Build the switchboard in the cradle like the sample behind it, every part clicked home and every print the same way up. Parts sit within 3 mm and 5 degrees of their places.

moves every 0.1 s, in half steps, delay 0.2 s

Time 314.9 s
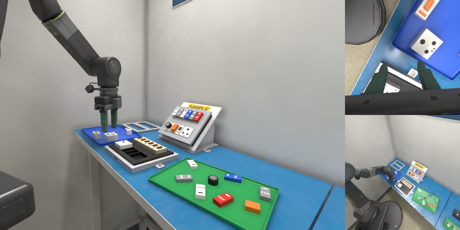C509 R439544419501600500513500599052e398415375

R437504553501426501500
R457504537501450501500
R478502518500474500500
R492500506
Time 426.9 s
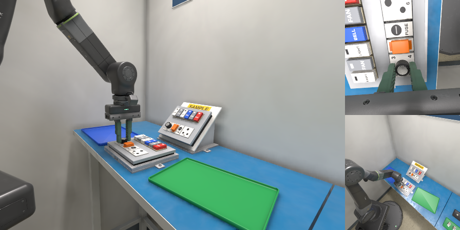C509 R460550401500600500424500436024e411418373

R499500499499500501510
R499498499
hold
hold
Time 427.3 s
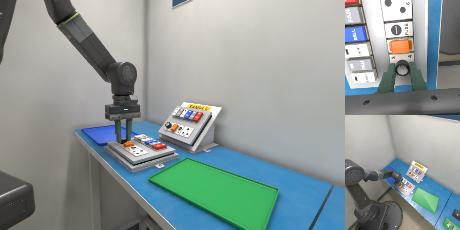C509 R460550401500600500424500436024e411418373

R499494499
R499474499
R501450501500500500540
R516420503500500500540
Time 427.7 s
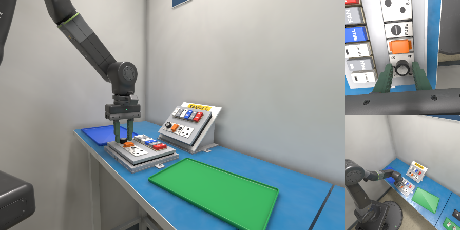C509 R460550401500600500424500435034e411417372

R530400508500500500540
R536398511500500500536
R535408509
R526430507
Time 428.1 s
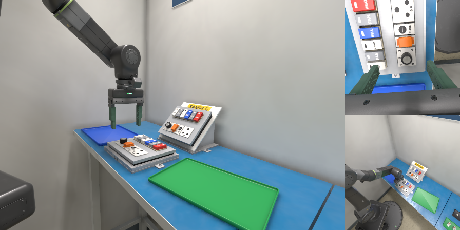C509 R463534402500600500424500435095e405413365

R516452503
R507476501
hold
hold
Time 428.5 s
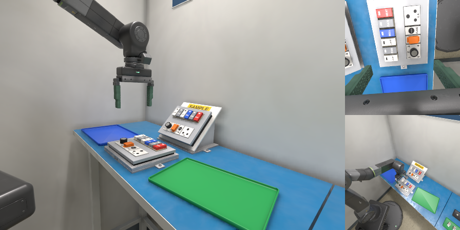C509 R469518404500600500424500435110e403412361

hold
hold
hold
hold
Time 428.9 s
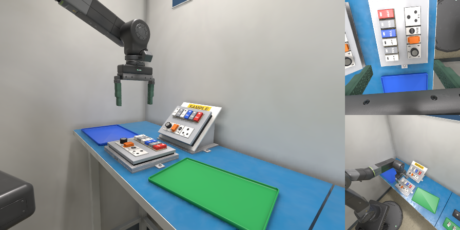C509 R469518404500600500424500435110e403412361

hold
hold
hold
hold
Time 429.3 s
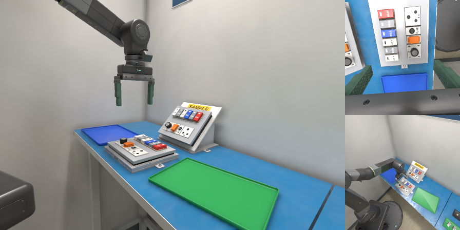C509 R469518404500600500424500435110e403412361

done
